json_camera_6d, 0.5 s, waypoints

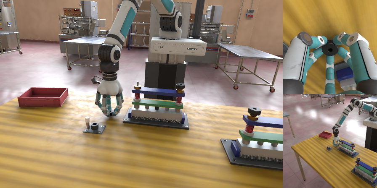R -136 76 852, -4 93 36, 100 4 1, 30, tips 0 -23 146, 22 -7 147, 14 19 146, -13 18 147, -21 -7 146. Camera 411, 4 -93 -37
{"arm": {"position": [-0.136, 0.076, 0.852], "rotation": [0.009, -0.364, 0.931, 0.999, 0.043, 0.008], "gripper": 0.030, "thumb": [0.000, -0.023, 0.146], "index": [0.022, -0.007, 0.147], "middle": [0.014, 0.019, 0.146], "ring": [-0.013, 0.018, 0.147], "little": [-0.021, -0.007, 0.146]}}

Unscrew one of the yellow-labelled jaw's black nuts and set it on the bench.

{"arm": {"position": [-0.136, 0.076, 0.852], "rotation": [0.009, -0.364, 0.931, 0.999, 0.043, 0.008], "gripper": 0.043, "thumb": [0.000, -0.030, 0.147], "index": [0.029, -0.009, 0.147], "middle": [0.019, 0.026, 0.146], "ring": [-0.018, 0.025, 0.146], "little": [-0.028, -0.009, 0.146]}}
